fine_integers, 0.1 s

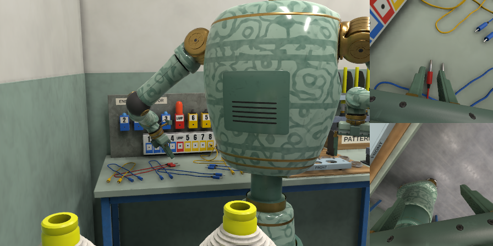R 362 -241 133, 0 0 -100, 0 -100 0, 110. L 330 535 51, 42 -30 -86, -60 -80 -2, 25. Base. Camera -1039 -239 470, 88 45 -17, 45 -89 -1
36220,-24128,13263,31416,-8,-17,11000,32984,53529,5136,27389,-9191,7610,2450,0,0,0

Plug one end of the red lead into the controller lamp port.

36251,-24161,13286,31416,-7,-6,11000,32338,54422,4101,27443,-9312,7526,2450,17,9,-2
